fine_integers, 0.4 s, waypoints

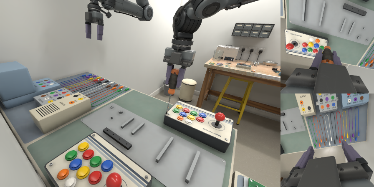R 275 -290 325, 17 0 -99, 0 -100 0, 94. L 308 235 209, 5 -2 -100, 9 -100 3, 32. Base. Camera 753 401 400, -71 -52 -48, -60 80 4
27508,-28978,32497,-31297,-37,-2659,9400,30845,23498,20876,31143,1455,774,3204,0,0,0

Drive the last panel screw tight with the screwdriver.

27487,-28997,32492,-31298,-36,-2655,9400,30874,23519,21046,31159,2205,666,2336,20,-23,-1
